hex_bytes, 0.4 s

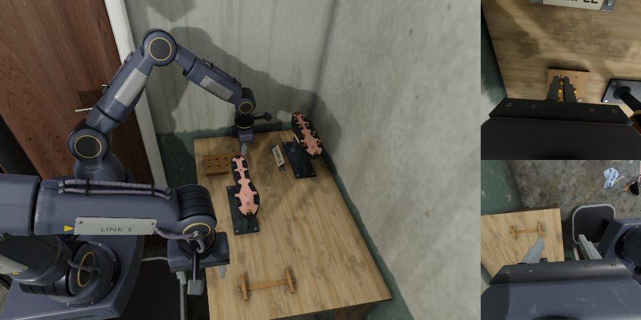R -71 639 295, 0 100 0, -99 0 -16, 70. L 23 815 866, 0 100 0, 16 0 -99, 8. Base. Camera 869, 1 71 71, 100 -1 0

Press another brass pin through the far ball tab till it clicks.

8008008008008008005DA802847407800800800FF0800800800
